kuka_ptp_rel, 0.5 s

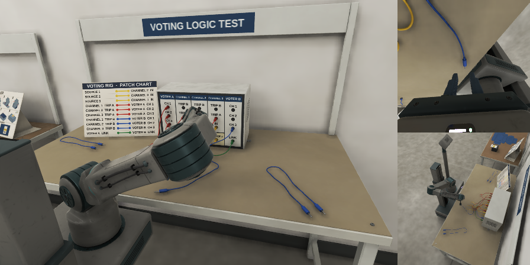R joints -72 -62 -83 129 -34 84 -104, 275 -147 73, -24 44 -86, -87 -48 0, 27. Torso joints 453. Base. Camera -413 -493 544, 88 28 -39, 29 -96 -4

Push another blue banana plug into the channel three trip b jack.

PTP_REL {A1 -0.53, A2 -2.01, A3 -4.75, A4 3.95, A5 -4.61, A6 -4.67, A7 0.86}
